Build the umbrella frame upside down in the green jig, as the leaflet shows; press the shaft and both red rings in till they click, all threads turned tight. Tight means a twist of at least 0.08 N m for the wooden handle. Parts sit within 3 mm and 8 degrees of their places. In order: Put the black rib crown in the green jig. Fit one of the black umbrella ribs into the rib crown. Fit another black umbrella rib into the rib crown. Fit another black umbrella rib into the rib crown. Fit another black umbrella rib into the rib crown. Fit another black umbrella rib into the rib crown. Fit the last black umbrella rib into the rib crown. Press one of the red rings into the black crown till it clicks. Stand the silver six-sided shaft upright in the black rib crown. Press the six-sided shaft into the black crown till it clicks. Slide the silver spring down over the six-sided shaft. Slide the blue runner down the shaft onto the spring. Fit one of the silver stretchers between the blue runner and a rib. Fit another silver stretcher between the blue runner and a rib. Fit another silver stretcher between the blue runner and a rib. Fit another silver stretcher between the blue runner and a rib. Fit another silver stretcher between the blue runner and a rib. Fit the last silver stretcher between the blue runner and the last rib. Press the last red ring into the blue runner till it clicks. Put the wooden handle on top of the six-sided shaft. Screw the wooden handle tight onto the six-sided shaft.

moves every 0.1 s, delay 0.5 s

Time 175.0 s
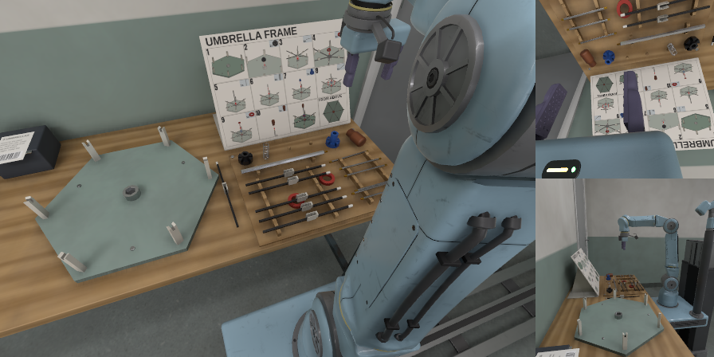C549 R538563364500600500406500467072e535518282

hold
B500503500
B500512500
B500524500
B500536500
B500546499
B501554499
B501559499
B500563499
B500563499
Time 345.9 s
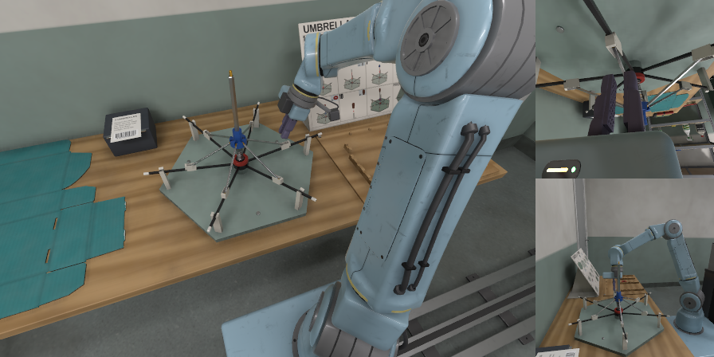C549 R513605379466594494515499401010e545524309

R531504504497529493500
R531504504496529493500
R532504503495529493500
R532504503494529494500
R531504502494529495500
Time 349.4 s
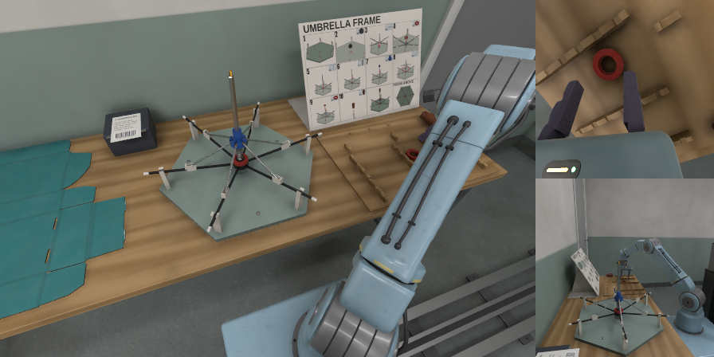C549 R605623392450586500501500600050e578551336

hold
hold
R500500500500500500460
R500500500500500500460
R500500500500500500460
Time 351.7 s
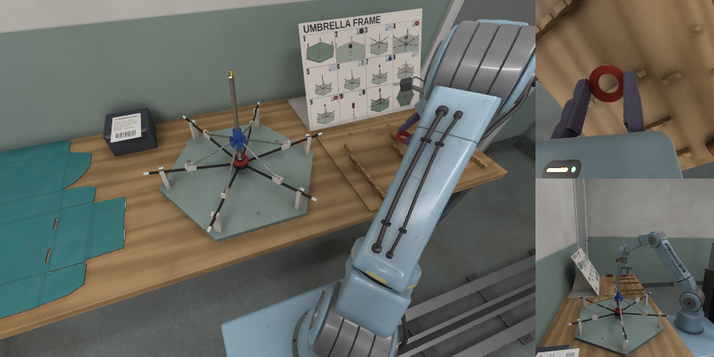C549 R584608389450587502504499600039e562536326

R452473494500502500500
R452473494
R452473494500502501500
R452473494
R452473494500502500500
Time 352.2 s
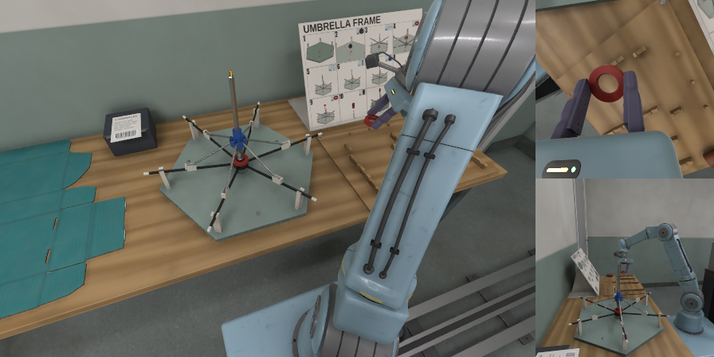C549 R558593385450587504508500600039e547526313

R451473495500502500500
R452473495500502500500
R452472494
R452473494500502500500
R451473494500502501500
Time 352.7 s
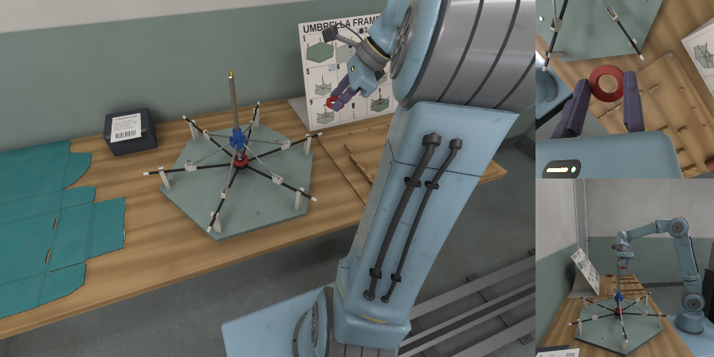C549 R531578382450587506511500599039e538521300

R452474494500502501500
R451476494500502500500
R452480494500502500500
R461489496
R472498497500501501500
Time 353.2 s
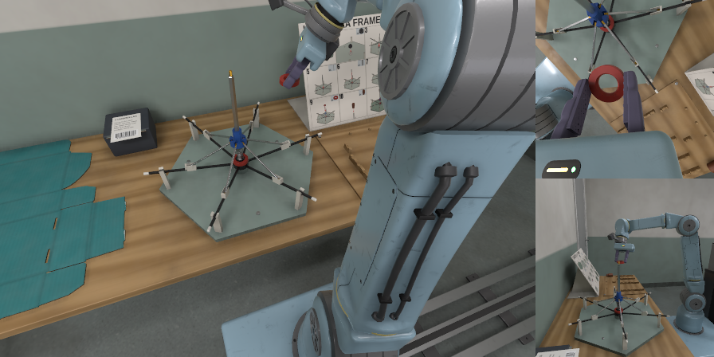C549 R505564379451587507515500599039e533519293

R485502498
hold
hold
hold
hold
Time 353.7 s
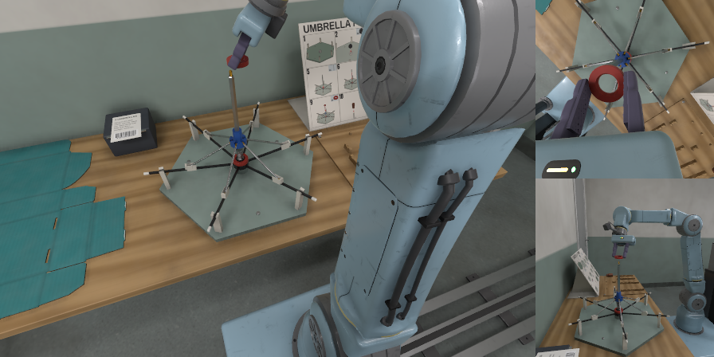C549 R482556376451587509518501598039e530519293

hold
hold
R501500501
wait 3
R500510499
R500522499
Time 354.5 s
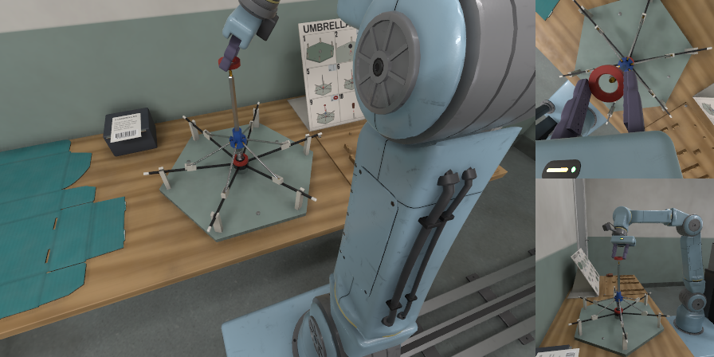C549 R482556375451586509518501598039e530519293

R500533499
R500538500
R500540500501501500500
R500541499
R500541499
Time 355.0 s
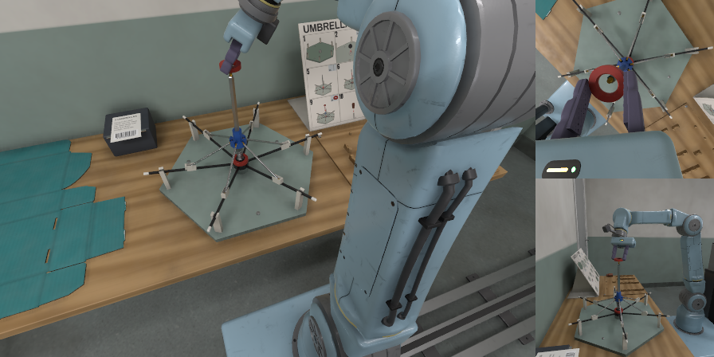C549 R482560375451586509518501598039e530519292

R500539500
R500530500
R500521499
R500514499
R500510500
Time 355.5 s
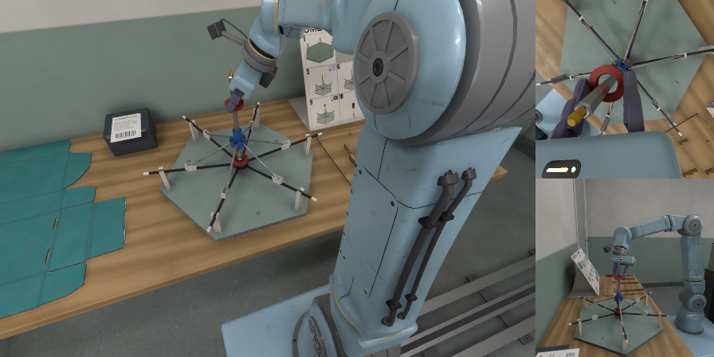C549 R482582375451586510519500598039e529520293

R500507500
R500506500
R500504500
hold
hold
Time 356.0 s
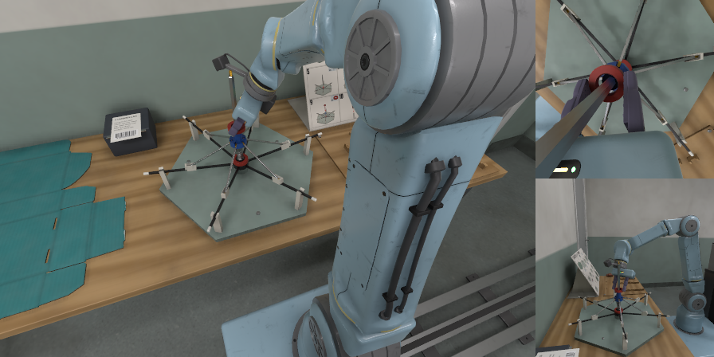C549 R482593375451586510519500598039e529520296

hold
R500504500501500499500
R500509501501499498500
R500511501
R500509500499500499500
R500506500
